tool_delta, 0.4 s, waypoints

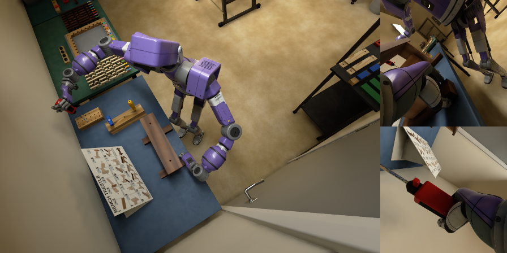R -821 975 504, -65 4 -76, 75 -11 -65, 1, tips 16 36 122, 22 58 123, 4 47 121, -12 52 121. L -102 1289 266, -28 96 6, 48 20 -85, 38, tips 13 -20 124, 20 -73 126, 2 -74 125, -14 -75 122. Base. Camera 2111, -6 93 36, 100 6 0

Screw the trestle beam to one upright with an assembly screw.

R469645455473507520499t501507498i499493498m500499500r500500500 L500500500501500499485t506450476i500532489m502520492r501507499 B500500500
